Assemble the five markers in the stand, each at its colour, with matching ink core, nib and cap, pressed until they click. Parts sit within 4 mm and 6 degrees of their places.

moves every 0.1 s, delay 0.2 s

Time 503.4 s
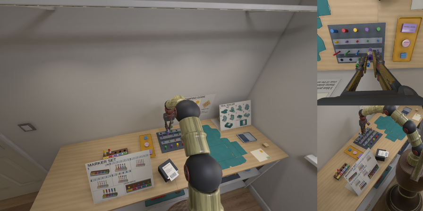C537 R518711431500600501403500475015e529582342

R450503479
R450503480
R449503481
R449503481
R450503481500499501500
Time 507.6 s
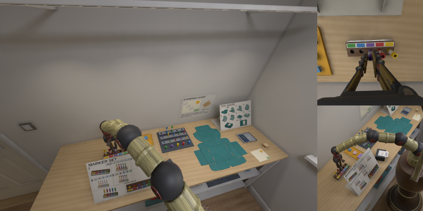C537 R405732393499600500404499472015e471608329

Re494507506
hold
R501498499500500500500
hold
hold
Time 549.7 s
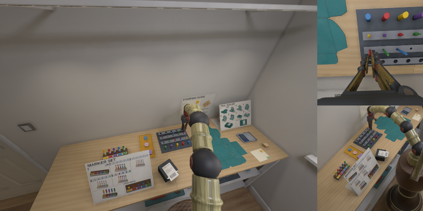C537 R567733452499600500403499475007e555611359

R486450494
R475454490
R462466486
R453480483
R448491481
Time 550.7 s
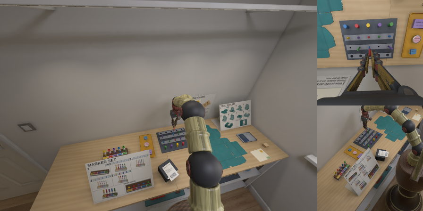C537 R533708440500600501403500475007e536585346

R447497480
R447497481
R447498481
R447499480
R447498481500499500500
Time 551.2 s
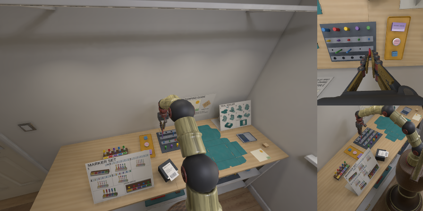C537 R502707430500600501403500475007e522581341

R448498481
R448497481
R449498481
R449498481
R449498481499499501500
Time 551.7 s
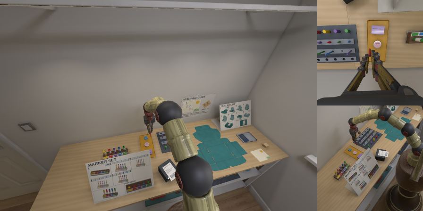C537 R476707421500600501403501474007e509581336

R449497482
R449498482
R449498481
R449498480
R449497481
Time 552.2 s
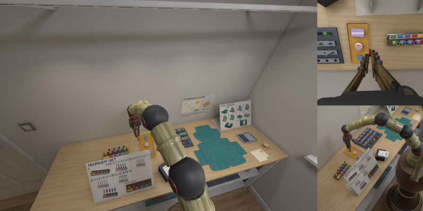C537 R448707411500600500404500474007e495584332

R449498481500499501500
R449498482
R449498482
R449497481
R451498481
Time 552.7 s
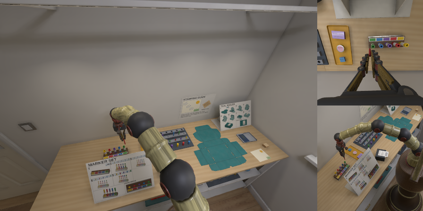C537 R420707401500600500404500473007e481591328

R455497483
R463498486
R474497490
R486498493
R495497497
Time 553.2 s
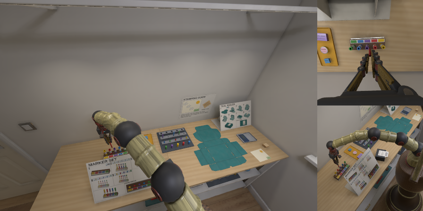C537 R396707392500600500404500473007e470600325

hold
hold
hold
hold
hold
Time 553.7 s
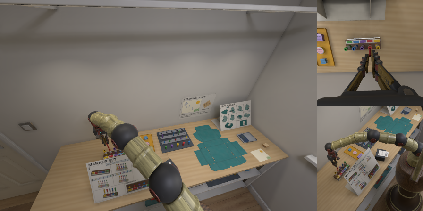C537 R394707392500600500404500473007e469601324

R503498499
hold
R503498499
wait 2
R501503499
R500508499
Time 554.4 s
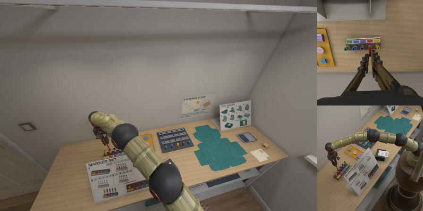C537 R394707392500600500404500473007e469601325

R501509499
R501507499
R502505499
R502504499
R502501499
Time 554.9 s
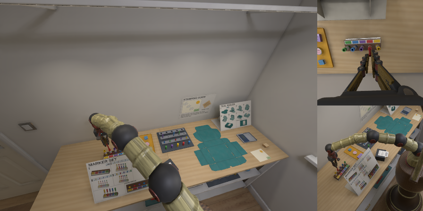C537 R394712392500600500404500473007e468603325

hold
R501498499
hold
R502499499
R502506499
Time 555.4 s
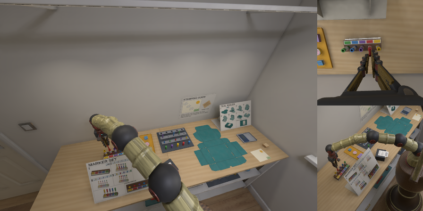C537 R394713392500600500404500473007e468604325

R502516499
R502526499
R502530500500500501512
R502523499
R502512498
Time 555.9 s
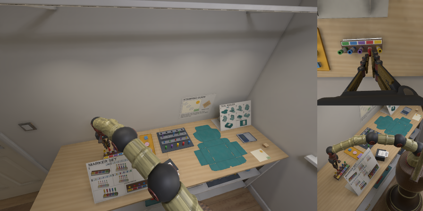C537 R394723392500600500404499473007e467610327

R502502499501500500500
hold
hold
R501498499
hold
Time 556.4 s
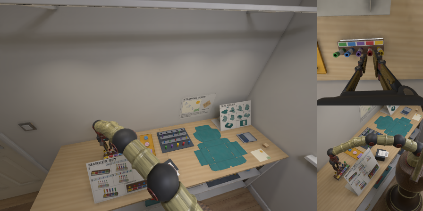C537 R394727392500600500404500473019e466612327

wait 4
R502497499
hold
hold
hold
R506493500
R512488502
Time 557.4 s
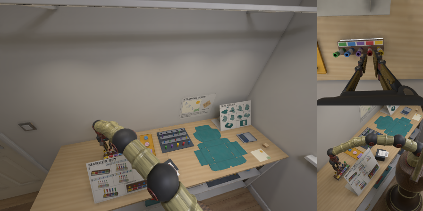C537 R394727392500600500404500473019e466612327

R524486508
R538490513
R547495517
R550498518
R551500519
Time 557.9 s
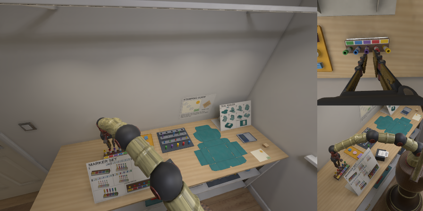C537 R408723397499600501404499473019e474602330

R551501519
R551501518
R552501518
R552500519500501500500
R552501519
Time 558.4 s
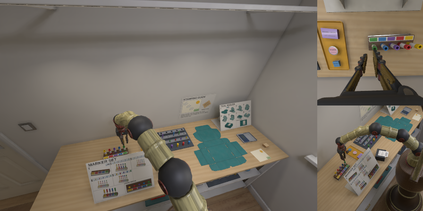C537 R435724408499600500404499473019e487596335

R551501519
R551501519
R551501518501501499500
R551501518
R551501518
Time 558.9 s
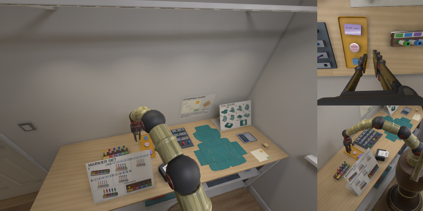C537 R458725417498600500404499474019e501594341

R552500519
R552501519500501499500
R551501519
R550501519
R550500518
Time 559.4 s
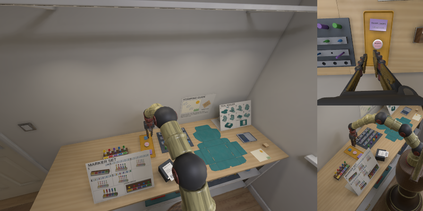C537 R485727428499600500403499475019e514595347

R545500516
R537501513
R526500508
R516499504
R507498501
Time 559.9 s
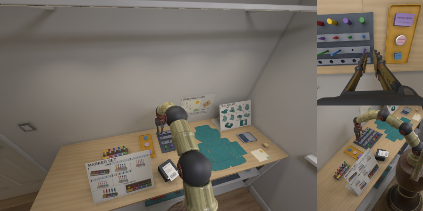C537 R508728437499600500403499475019e525598351

hold
hold
hold
hold
R499499499
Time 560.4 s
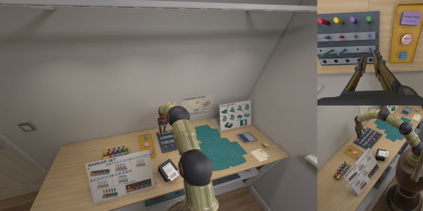C537 R510728438500600501403500475019e526598351

R498499499
hold
hold
hold
R500504499
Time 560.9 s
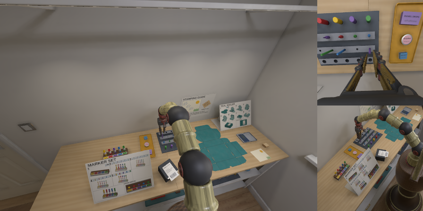C537 R510729438500600501403500475019e525598351

R501509499
R501512498
R501510499500500500488
R500506499
R500501499
R500499498
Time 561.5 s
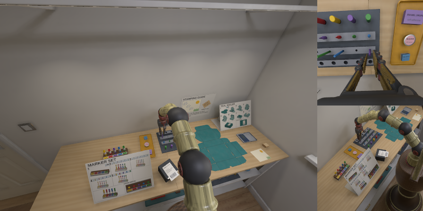C537 R510734438500600500403500475019e525602353

hold
Re499502506
hold
R500498499500500500497
R500498499
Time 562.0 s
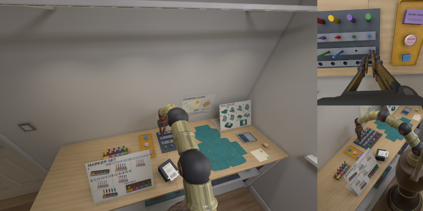C537 R510734438500600500403500475008e525601354

hold
hold
R500491499
R500481499
R499466498
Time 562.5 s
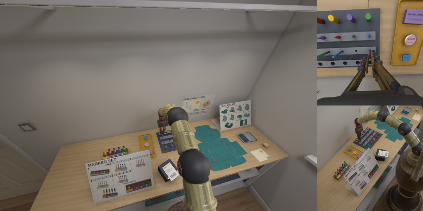C537 R510734438500600500403500475007e525601353

R497455496
R486450493
R474454488
R461467483
R453481480
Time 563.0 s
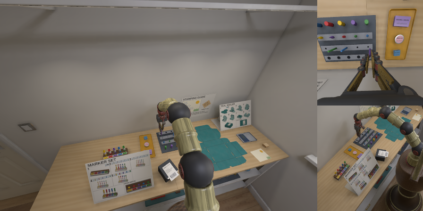C537 R504713436499600501403500475007e523587346

R448492479
R447496478
R448498477
R449497478500499501500
R449497478
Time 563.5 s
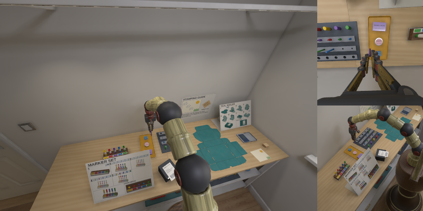C537 R478708425500600501403500475007e511583339

R449497478
R449498479
R449498479500499501500
R449498478
R449497478
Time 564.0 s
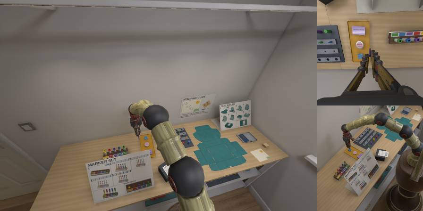C537 R450707414500600501403500474007e497584334

R450497478
R450498478500499501500
R449498478
R450497479
R455498481
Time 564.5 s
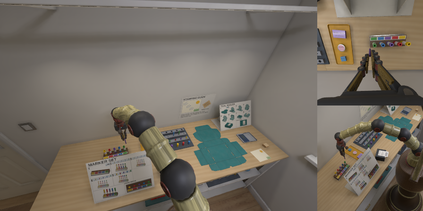C537 R422707402500600501404500473007e483589329

R462497484
R474498488
R485497492
R495497496
hold
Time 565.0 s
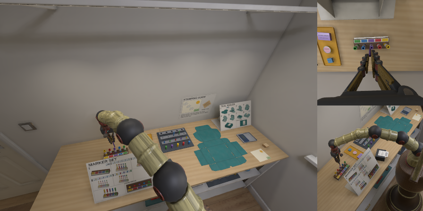C537 R404707395500600501404500473007e474595325

hold
R501499499500499501500
R501499499
hold
hold
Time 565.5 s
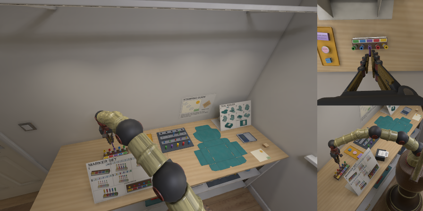C537 R403707395499600501404499472007e474595325

hold
R503497499
R504497500
hold
hold
hold
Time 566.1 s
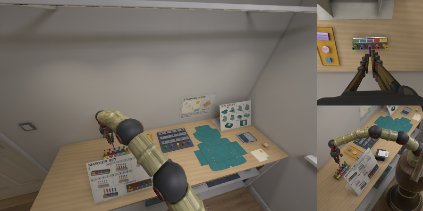C537 R404706395499600501404499472007e474594325

R501504498
R501509498
R501510498
R501506499
R502504499
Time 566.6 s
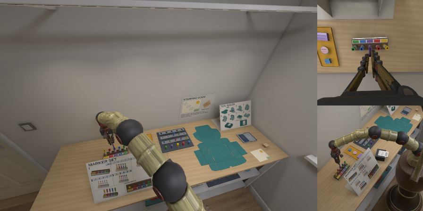C537 R404710395499600501404499472007e474596326

R502504499
R502502499
hold
hold
hold
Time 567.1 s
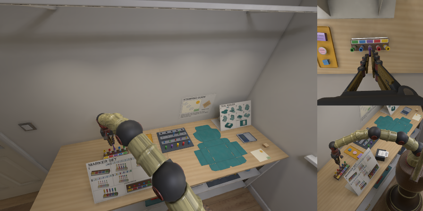C537 R404713395499600501404499472007e473597326

R502507499
R502517499
R502527499
R501529500500500500512
R502522499
R502511499
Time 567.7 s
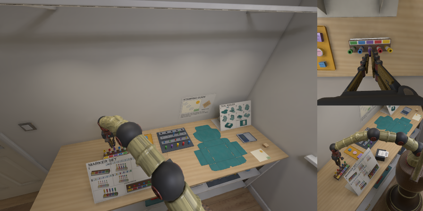C537 R404723395499600500404499472007e472604328

R502502499
hold
hold
hold
hold
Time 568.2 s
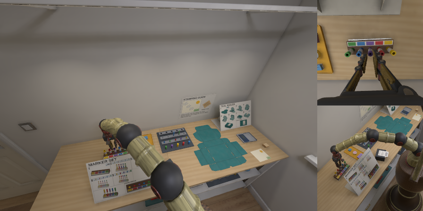C537 R404727395499600501404499472019e471605329

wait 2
R505492501
R512487503
R527486508
R541490513
R550495517
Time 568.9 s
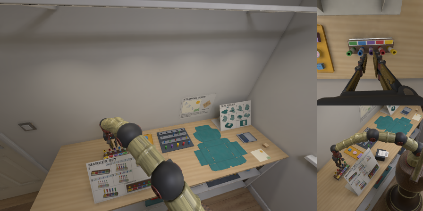C537 R407724396499600501404499472019e475601329

R554498519
R554500519
R554501518500501499500
R554501518
R554501518
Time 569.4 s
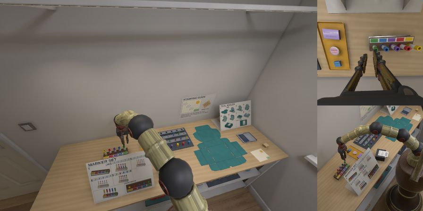C537 R433723406498600501404499472019e488594334

R554500519
R555500518500501500500
R554501518
R554500519
R554501519
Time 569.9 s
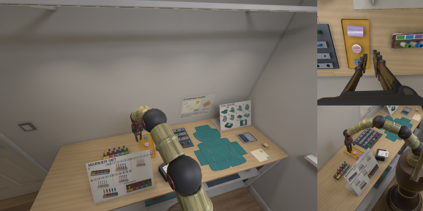C537 R461725416498600500404498473019e503591340

R554501519500501499500
R554501518
R554500518
R554500518
R554500519
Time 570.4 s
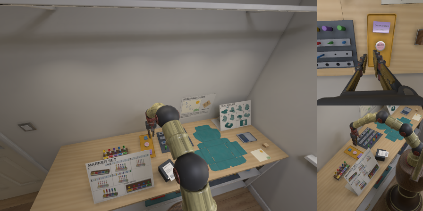C537 R492726428499600500403499474019e517592346

R554501519501501499500
R553501519
R553501518
R552500518
R547501515
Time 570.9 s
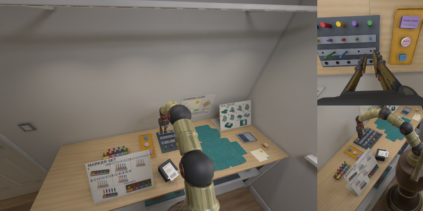C537 R517727437499600500403499475019e531596352

R540500513
R528499509
R517499505
R506498502
R501498499
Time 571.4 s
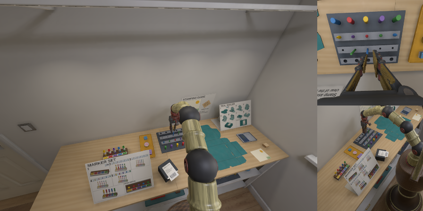C537 R538728445499600500403499475019e540602355

hold
R500498498500501500500
hold
R500499498
R499504498
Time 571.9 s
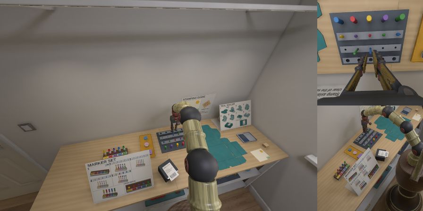C537 R539728445499600501403499476019e541602355

R498509498
R498511498
R499510499500500500488
R500506499
hold
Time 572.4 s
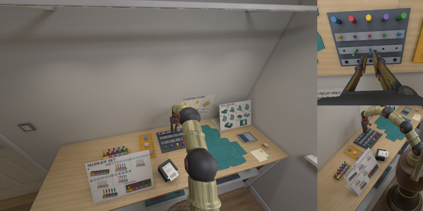C537 R539733445499600500403499476019e541605356

R499499498
R499498498
hold
R500498499501500500497
hold
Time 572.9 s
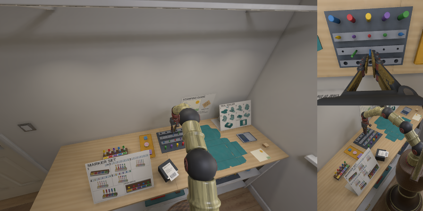C537 R539734445499600500403499476008e541605357

hold
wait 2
R498498498
R497498498
hold
hold
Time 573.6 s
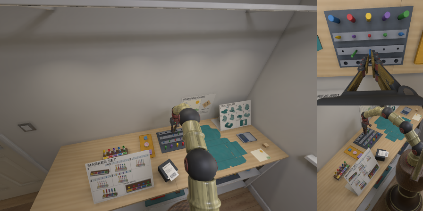C537 R539735445499600501403499476007e541605356

R499491498
R499483498
R498474498
R496470496
R484472492
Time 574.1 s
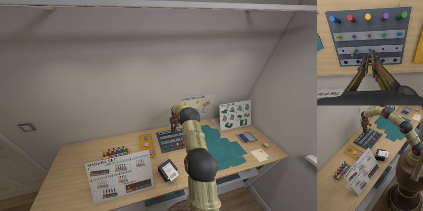C537 R538730445499600501403499476007e540601355

R470478488
R457485483
R452488481
R450491480499499500500
R450492480
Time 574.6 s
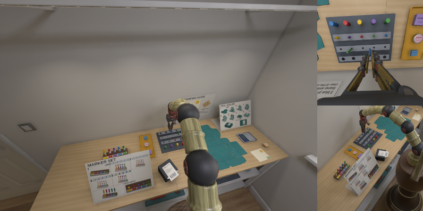C537 R524719440499600501403500476007e532591349

R449492480
R449493479
R449493480
R450494479
R450493480
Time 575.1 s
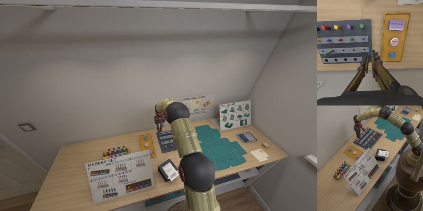C537 R498716430500600501403500475007e518586343

R450492481500499501500
R451493481
R451493480
R451492480
R451492480499499500500
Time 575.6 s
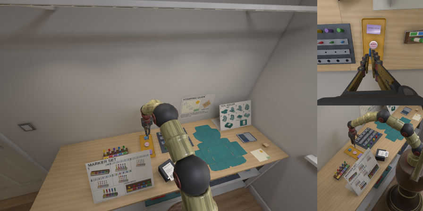C537 R471713419500600501403500474007e506584337

R451493481
R451494481
R451493481
R451492480500499501500
R452492480
